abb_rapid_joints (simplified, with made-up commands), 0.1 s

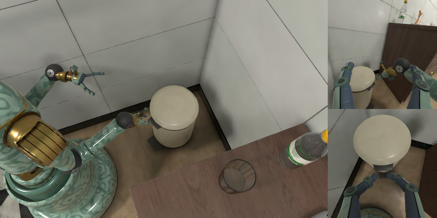R joints 10 -8 16 107 -3 -64 86, 422 -239 479, 56 -14 -82, -25 -97 0, 13, tips 0 -12 96, 0 12 97. L joints 12 4 -18 124 67 -59 46, 373 -62 694, 33 -94 -7, -93 -34 13, 83, tips 0 50 96, 0 -49 97. Torso joints 118. Camera 106 -552 1545, 34 23 -91, 55 -83 -1
T_ROB_R: MoveAbsJ [9.5,-7.7,16.5,106.8,-3.3,-63.8,85.8], v10, fine, tool0;
T_ROB_R: g_MoveTo 13.2;
T_ROB_R: Set_thumb [0.0,-12.4,96.3];
T_ROB_R: Set_index [0.0,11.7,97.0];
T_ROB_L: MoveAbsJ [12.1,3.8,-18.1,123.8,67.2,-59.1,45.6], v10, fine, tool0;
T_ROB_L: g_MoveTo 83.2;
T_ROB_L: Set_thumb [0.0,49.7,96.4];
T_ROB_L: Set_index [0.0,-49.4,96.7];
Set_torso [117.9];

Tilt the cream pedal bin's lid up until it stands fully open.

T_ROB_R: MoveAbsJ [9.4,-7.6,16.9,102.1,-3.0,-59.1,85.7], v200, fine, tool0;
T_ROB_R: g_MoveTo 13.7;
T_ROB_R: Set_thumb [0.0,-12.6,96.4];
T_ROB_R: Set_index [0.0,12.0,97.1];
T_ROB_L: MoveAbsJ [12.1,3.8,-18.1,123.7,67.2,-59.1,45.5], v10, fine, tool0;
